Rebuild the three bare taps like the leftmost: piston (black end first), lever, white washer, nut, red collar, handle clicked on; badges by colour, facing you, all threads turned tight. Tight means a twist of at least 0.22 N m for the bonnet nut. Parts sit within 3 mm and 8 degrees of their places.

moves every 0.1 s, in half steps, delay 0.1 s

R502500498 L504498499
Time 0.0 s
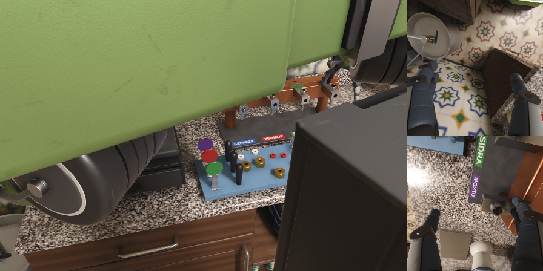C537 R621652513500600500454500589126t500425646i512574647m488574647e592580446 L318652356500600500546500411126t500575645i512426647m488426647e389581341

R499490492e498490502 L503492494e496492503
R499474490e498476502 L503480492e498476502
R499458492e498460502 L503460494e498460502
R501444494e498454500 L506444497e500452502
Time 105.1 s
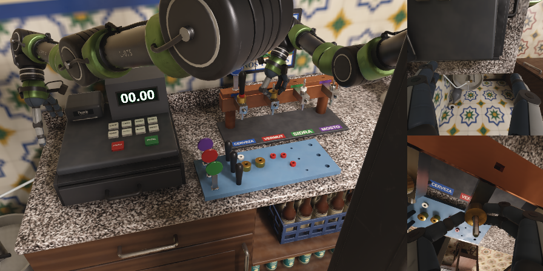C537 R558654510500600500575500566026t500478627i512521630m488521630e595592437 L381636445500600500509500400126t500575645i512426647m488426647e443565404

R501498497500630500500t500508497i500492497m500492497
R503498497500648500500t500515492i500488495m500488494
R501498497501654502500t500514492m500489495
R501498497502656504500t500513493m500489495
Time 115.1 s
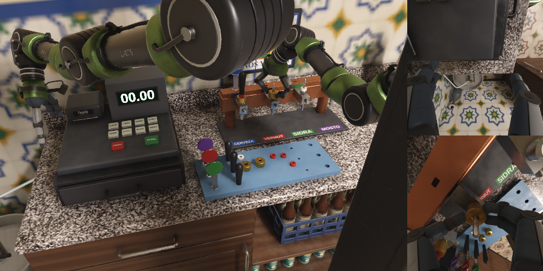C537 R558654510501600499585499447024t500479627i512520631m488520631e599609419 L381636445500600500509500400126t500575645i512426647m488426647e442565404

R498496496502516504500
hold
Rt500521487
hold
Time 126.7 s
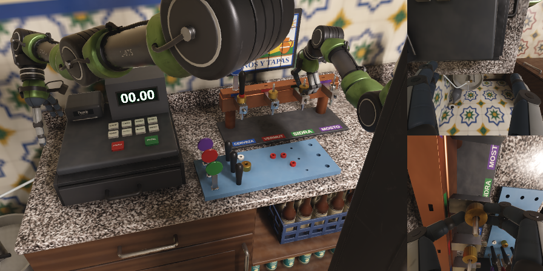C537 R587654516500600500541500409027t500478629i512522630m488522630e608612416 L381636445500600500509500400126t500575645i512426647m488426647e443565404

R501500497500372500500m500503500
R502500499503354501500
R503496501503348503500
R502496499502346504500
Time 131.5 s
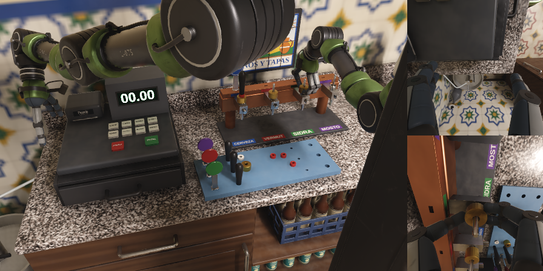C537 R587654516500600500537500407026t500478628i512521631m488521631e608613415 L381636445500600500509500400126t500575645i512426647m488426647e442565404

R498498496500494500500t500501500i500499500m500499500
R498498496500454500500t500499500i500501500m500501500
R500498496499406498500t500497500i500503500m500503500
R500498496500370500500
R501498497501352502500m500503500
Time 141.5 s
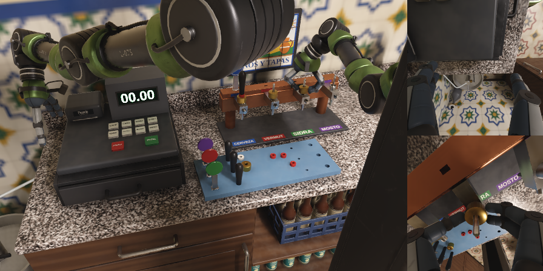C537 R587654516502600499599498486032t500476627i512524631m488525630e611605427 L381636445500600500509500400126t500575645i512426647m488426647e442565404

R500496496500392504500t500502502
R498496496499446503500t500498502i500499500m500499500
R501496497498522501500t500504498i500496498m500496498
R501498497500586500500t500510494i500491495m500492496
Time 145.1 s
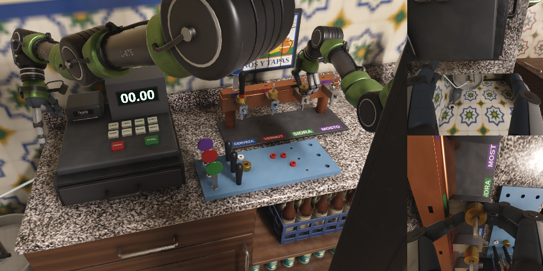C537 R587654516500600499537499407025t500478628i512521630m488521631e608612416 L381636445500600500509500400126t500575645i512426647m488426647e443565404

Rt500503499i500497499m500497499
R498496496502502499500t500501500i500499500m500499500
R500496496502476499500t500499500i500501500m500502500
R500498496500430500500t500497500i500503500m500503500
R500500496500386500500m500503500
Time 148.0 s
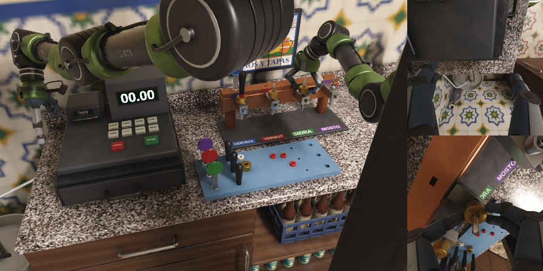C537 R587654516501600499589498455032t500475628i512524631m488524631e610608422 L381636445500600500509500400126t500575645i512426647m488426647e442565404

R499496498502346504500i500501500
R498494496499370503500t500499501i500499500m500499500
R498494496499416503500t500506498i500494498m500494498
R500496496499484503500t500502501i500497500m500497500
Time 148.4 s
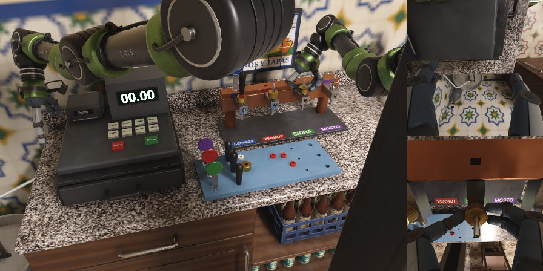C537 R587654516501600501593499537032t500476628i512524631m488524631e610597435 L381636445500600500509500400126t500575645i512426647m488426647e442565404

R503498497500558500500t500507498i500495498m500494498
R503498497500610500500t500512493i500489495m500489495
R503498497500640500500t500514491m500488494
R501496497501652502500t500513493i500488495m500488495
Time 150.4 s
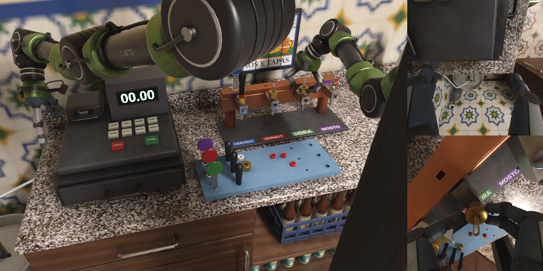C537 R587654516500600500591500458028t500477629i512523630m488521630e610608423 L381636445500600500509500400126t500575645i512426647m488426647e442565404

R499498498501532502500t500524482i500478488
Rt500524483i500477488m500477488
Rm500477487
hold
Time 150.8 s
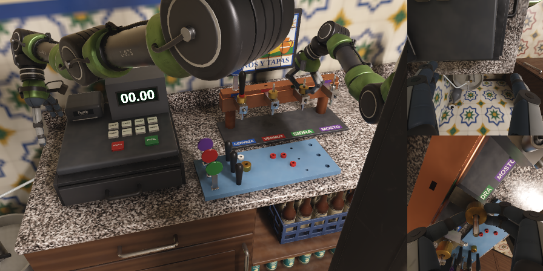C537 R587654516501600499580499440025t500480626i512522630m488521630e610610420 L381636445500600500509500400126t500575645i512426647m488426647e442565404

hold
R501496497503522501500
R502496499503544501500
R502496499503560501500
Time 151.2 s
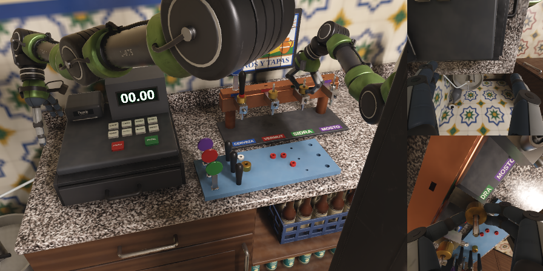C537 R587654516501600499578499437025t500480626i512522630m488520630e610610420 L381636445500600500509500400126t500575645i512426647m488426647e442565404

R502496499503562503500
R501496497503546503500
hold
R501496497503512503500
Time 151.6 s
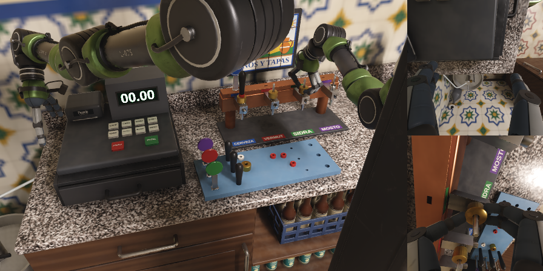C537 R587654516501600499557498418024t500479627i512522630m488520630e608612417 L381636445500600500509500400126t500575645i512426647m488426647e442565404

hold
hold
hold
R501496497503502501500t500513493i500487494m500487494
R501496497503498501500t500499500i500499500m500499500
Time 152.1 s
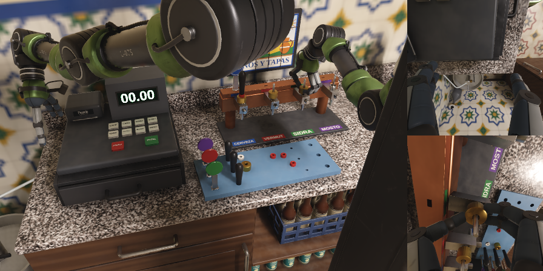C537 R587654516500600499551499414025t500479627i512522630m488520630e608612416 L381636445500600500509500400126t500575645i512426647m488426647e442565404

R501496497503464501500t500499500i500501500m500501500
R500498496501426502500t500498500i500503500m500503500
R501498497501394502500
R501498497501380502500
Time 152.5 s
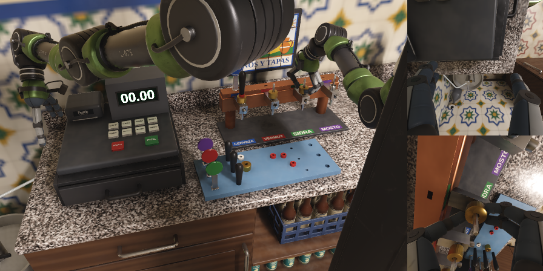C537 R587654516501600499570499428029t500477627i512524630m488522630e609611418 L381636445500600500509500400126t500575645i512426647m488426647e442565404

R502498499502376504500t500500499
R502498499502380504500t500501502m500496500
R502496499502412504500t500502502
Rm500498500
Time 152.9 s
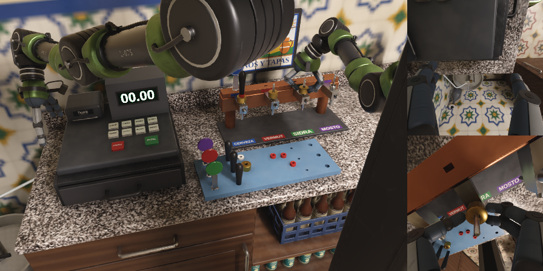C537 R587654516501600500599499488030t500477628i512525630m488522630e611606426 L381636445500600500509500400126t500575645i512426647m488426647e442565404

R501496497501498502500t500504501m500501500
R502498499500532500500t500504498i500496499m500495498
R502500499500552500500t500515491i500487495m500486494
R502498499500556500500t500519486i500483492m500481490
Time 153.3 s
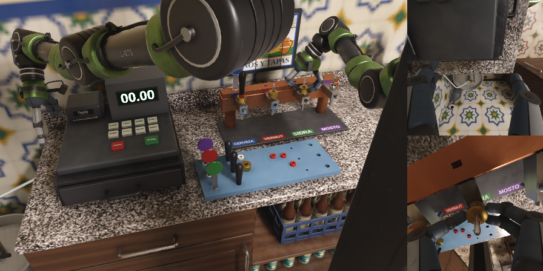C537 R587654516500600500600500491027t500479629i512524630m488522631e611604428 L381636445500600500509500400126t500575645i512426647m488426647e442565404

R502498499500542500500
Rt500520486i500483492m500480490
R501496497t500521484i500481491m500478488
Rt500522483i500481490
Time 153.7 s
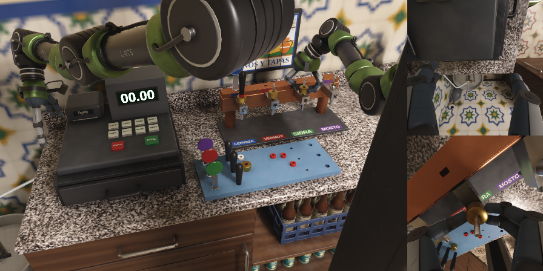C537 R587654516501600500595499470025t500481628i512523630m488522631e611607425 L381636445500600500509500400126t500575645i512426647m488426647e442565404

Rt500522484
Rt500521484
R501496497502510504500
R501496497502524504500
R501496497502530504500
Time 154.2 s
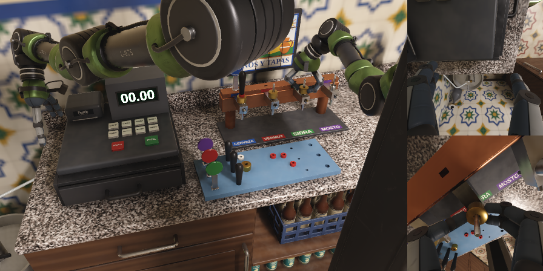C537 R587654516501600500595499469025t500481627i512523630m488522631e610607424 L381636445500600500509500400126t500575645i512426647m488426647e442565404

hold
hold
hold
hold
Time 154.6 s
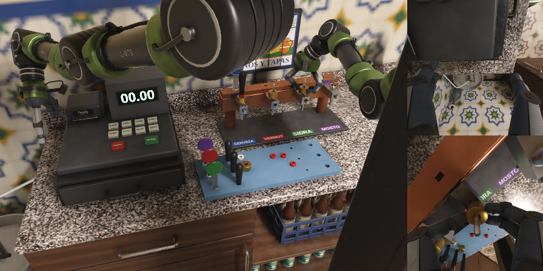C537 R587654516501600500591499458025t500481627i512523630m488522631e610608422 L381636445500600500509500400126t500575645i512426647m488426647e442565404

hold
hold
hold
R503494497
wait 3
R503492497t500511494i500490496m500488495
R503490497t500501500i500499500m500499500
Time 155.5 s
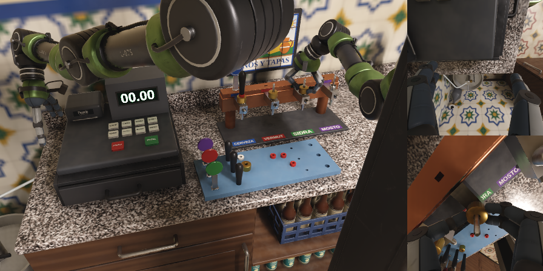C537 R587654516501600500591499458025t500481627i512523630m488522631e610608422 L381636445500600500509500400126t500575645i512426647m488426647e442565404

Rt500499500i500501500m500501500
R504486498t500498500i500503500m500503500
R504476498t500497499i500504500m500505500
R499464494t500501499i500499500m500499500
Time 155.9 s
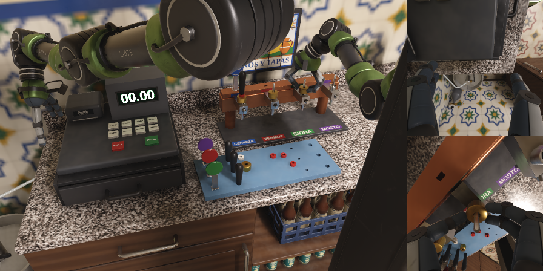C537 R587653516500600500590500457028t500478628i512525631m488523631e610608422 L381636445500600500509500400126t500575645i512426647m488426647e442565404

R481466471508498508500t500501500i500496500m500498500
R455476441514494513500t500500501
R429500409519490520500
R410522390519490520500t500498501i500499500
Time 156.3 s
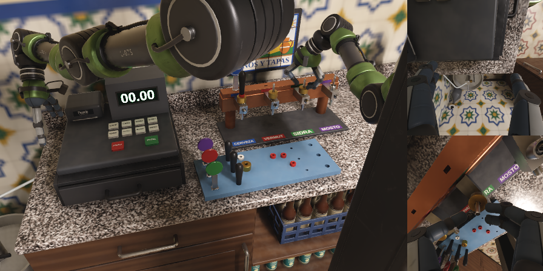C537 R584648513497600504590505458027t500478628i512523630m488523631e610611418 L381636445500600500509500400126t500575645i512426647m488426647e442565404

R400546386516492517500
R393562391t500499501
R391576401502500504500
R387584409497504497500
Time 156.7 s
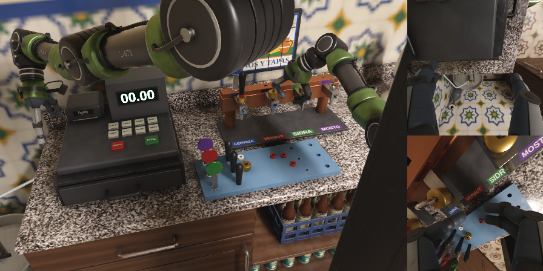C537 R567654495487598513591517463028t500477629i512522630m488522631e609620399 L381636445500600500509500400126t500575645i512426647m488426647e442565404

R386588416491506493500
R382588417487508490500
R381586420486508487500
R380582423486510487500
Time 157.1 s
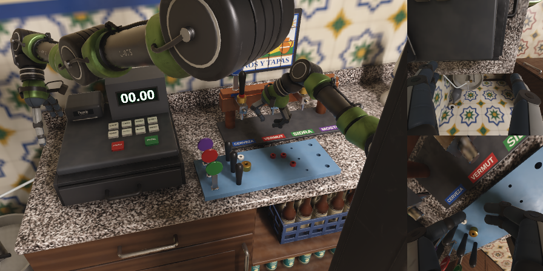C537 R548668481491599509591512460029t500477629i512522630m488522631e605622390 L381636445500600500509500400126t500575645i512426647m488426647e442565404

R388574430486510488500
R401562442490508491500
R435540460493504494500
hold
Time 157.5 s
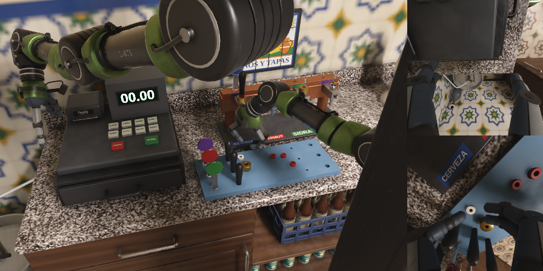C537 R529681470499600501589502454029t500477629i512522630m488522631e598621391 L381636445500600500509500400126t500575645i512426647m488426647e443565404

hold
hold
hold
hold
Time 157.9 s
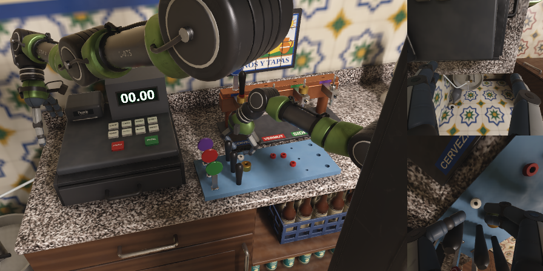C537 R525683467500600500589500454029t500477629i512522630m488522631e596620392 L381636445500600500509500400126t500575645i512426647m488426647e443565404

hold
hold
R502500499
R502502499
hold
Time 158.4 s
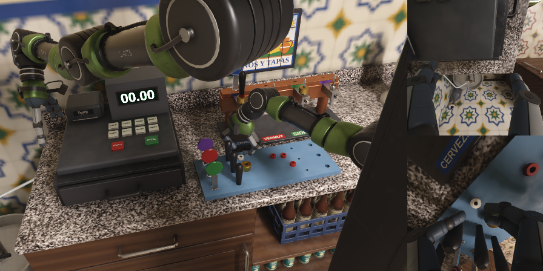C537 R525683467500600500589500454029t500477629i512522630m488522631e596620392 L381636445500600500509500400126t500575645i512426647m488426647e443565404

hold
R502498499
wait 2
R504510498
R504522500
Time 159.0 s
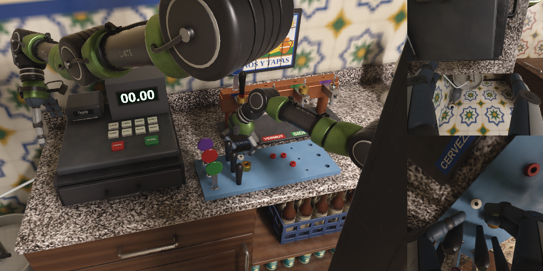C537 R525684467500600500589500454029t500477629i512522630m488522631e596620392 L381636445500600500509500400126t500575645i512426647m488426647e443565404

R504532500
R503536501
R504536500
R504530498t500504500i500496500m500495500
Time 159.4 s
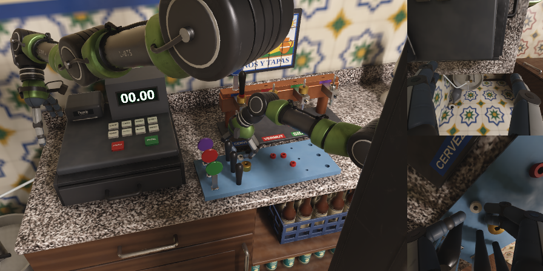C537 R525688467500600500589500454029t500477629i512522630m488522631e595620393 L381636445500600500509500400126t500575645i512426647m488426647e443565404

R504520498t500505500i500495500
Rt500505500m500495500
R502504499t500505500i500495500m500494499
Rt500505500i500495500m500495499
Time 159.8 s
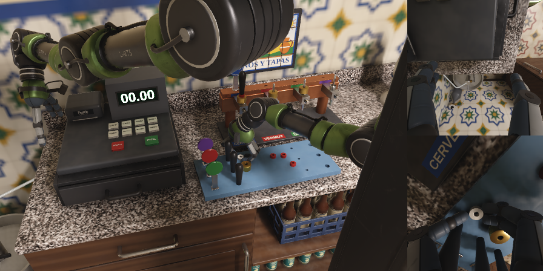C537 R525692468500600500589500454020t500481629i512518630m488518631e595620393 L381636445500600500509500400126t500575645i512426647m488426647e443565404

Rt500505500i500495500m500495500
Rt500499500i500495500m500500501
Rt500501499i500499499m500499499
Rt500502498m500498498
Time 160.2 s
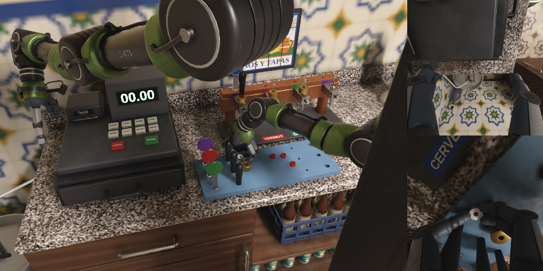C537 R525692468500600500589500454014t500484629i512515631m488515631e595620393 L381636445500600500509500400126t500575645i512426647m488426647e443565404

Rt500502499
R503498497
R503492497
R503484497
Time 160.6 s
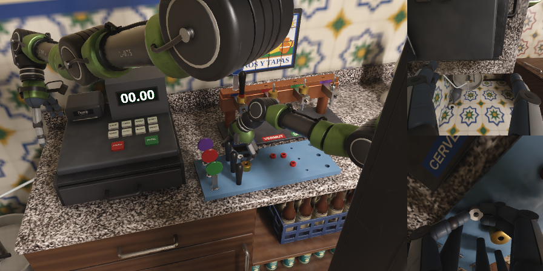C537 R525693468500600500589500454014t500484629i512515630m488515630e595620393 L381636445500600500509500400126t500575645i512426647m488426647e443565404

R514470503
R536452513
R564438527
R589424541
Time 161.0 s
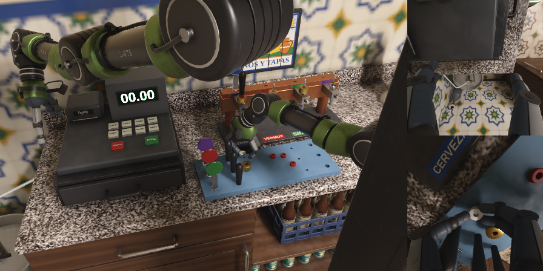C537 R527689468500600500589500454014t500484629i512515630m488515630e596620392 L381636445500600500509500400126t500575645i512426647m488426647e443565404

R607418548502500499500
R618412554
R623412559
R626412562
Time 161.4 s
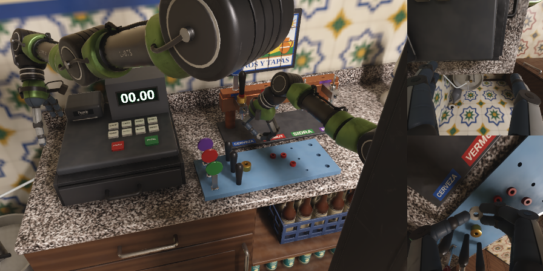C537 R545674477500600501589501454014t500484629i512515630m488515630e602622392 L381636445500600500509500400126t500575645i512426647m488426647e443565404

R625412564
R626412566501500497500
R626414571
R626418572500502496500
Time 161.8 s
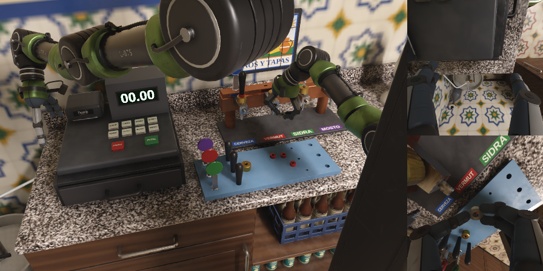C537 R565660488500600501589501454014t500484629i512515630m488515630e606621396 L381636445500600500509500400126t500575645i512426647m488426647e442565404

R627420574
R628424576
R630430577
R629434580
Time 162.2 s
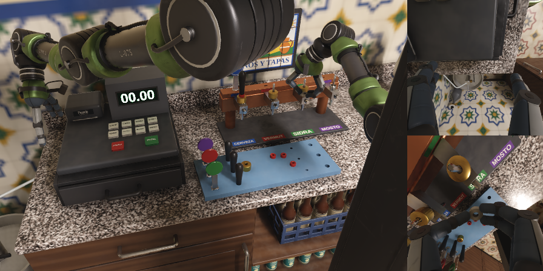C537 R586647501501600501588499453014t500484629i512515630m488515630e610617407 L381636445500600500509500400126t500575645i512426647m488426647e442565404

R628444581
R620456579500500500500
R609474573498500501500
R593492567499498503500
